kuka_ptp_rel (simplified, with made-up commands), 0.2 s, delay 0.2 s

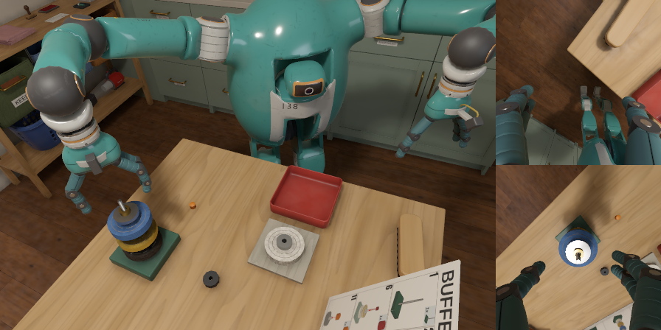R joints 107 92 -91 78 -72 97 84, 450 -495 213, 0 1 -100, -26 97 1, 99, tips 0 -59 145, 12 57 147, -12 57 147. L joints 89 64 -60 105 -82 99 -29, 445 199 151, 1 0 -100, 0 -100 0, 126, tips 0 75 145, 12 -74 147, -12 -74 147. Torso joints 482. Base. Camera 919 -295 690, -70 10 -71, 21 97 -8

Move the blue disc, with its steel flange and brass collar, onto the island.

R: PTP_REL {A1 -2.92, A2 0.08, A3 -0.57, A4 1.65, A5 -0.30, A6 -3.78, A7 0.46}
R: GRIP(98.7)
